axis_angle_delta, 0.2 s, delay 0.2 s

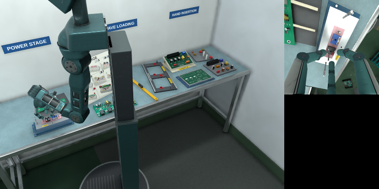R 350 -207 99, 0 0 -100, -9 100 0, 35, tips 0 -26 152, 23 13 153, -22 13 152. Base. Camera -27 1003 1145, -15 -77 -62, -98 19 -1

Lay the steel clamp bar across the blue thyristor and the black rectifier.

position: 0.1 -1.3 1.0; gripper: 2.2; thumb: 0.0 0.3 -0.1; index: -0.5 -0.3 -0.2; middle: 0.5 -0.2 -0.2
base: 0.0 0.0 0.0
